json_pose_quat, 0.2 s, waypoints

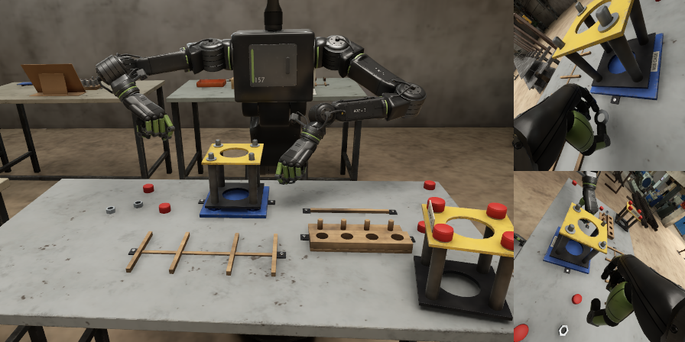R 459 -321 1006, 0 0 -100, 31 95 0, 24, tips 17 20 107, 16 74 108, 6 43 74, -10 40 66, -21 39 59. L 426 62 859, 0 0 -100, -67 74 0, 13, tips 17 -27 106, 17 -66 107, 7 -45 65, -10 -41 58, -22 -41 52. Base. Camera 1504 53 1359, -92 -8 -39, -7 100 -3
{"right": {"position": [0.459, -0.321, 1.006], "rotation": [0.001, 0.158, 0.987, 0.000], "gripper": 0.024, "thumb": [0.017, 0.020, 0.107], "index": [0.016, 0.074, 0.108], "middle": [0.006, 0.043, 0.074], "ring": [-0.010, 0.040, 0.066], "little": [-0.021, 0.039, 0.059]}, "left": {"position": [0.426, 0.062, 0.859], "rotation": [0.002, -0.359, 0.933, -0.002], "gripper": 0.013, "thumb": [0.017, -0.027, 0.106], "index": [0.017, -0.066, 0.107], "middle": [0.007, -0.045, 0.065], "ring": [-0.010, -0.041, 0.058], "little": [-0.022, -0.041, 0.052]}, "base": [0.000, 0.000, 0.000]}

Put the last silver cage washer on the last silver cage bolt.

{"right": {"position": [0.459, -0.321, 1.005], "gripper": 0.025, "thumb": [0.017, 0.019, 0.107]}, "left": {"position": [0.443, 0.044, 0.906], "rotation": [0.001, -0.359, 0.934, -0.001], "gripper": 0.009, "thumb": [0.017, -0.029, 0.105], "index": [0.018, -0.062, 0.106], "ring": [-0.011, -0.041, 0.058], "little": [-0.021, -0.040, 0.053]}}
